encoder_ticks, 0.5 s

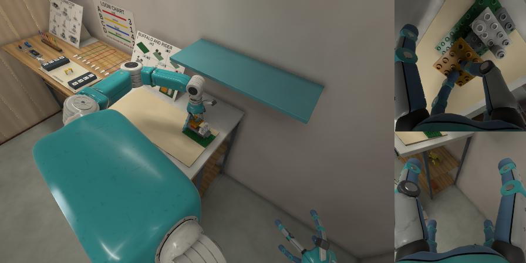R joints -11 43 53 126 107 -94 85, 300 -428 229, 57 65 -49, 50 -76 -42, 126, tips 0 -73 123, 72 0 123, 0 72 123, -72 0 123. L joints 73 45 -63 98 -101 92 -18, 482 164 111, 7 0 -100, 10 -99 0, 8, tips 0 10 122, 76 0 121, 0 -11 122, -85 0 118. Torso joints 403. Base. Camera -31 -290 827, 49 41 -76, 70 -71 7
1925,2533,2652,3485,3265,984,3014,126,0,-73,123,72,0,123,0,72,123,-72,0,123,2879,2557,1328,3165,896,3096,1841,8,0,10,122,76,0,121,0,-11,122,-85,0,118,403,0,0,2048

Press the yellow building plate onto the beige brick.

1926,2533,2653,3485,3266,984,3015,126,0,-73,123,72,0,123,0,72,123,-72,0,123,2890,2564,1336,3177,906,3106,1850,25,0,19,123,96,0,109,0,-19,123,-93,0,111,403,0,0,2048
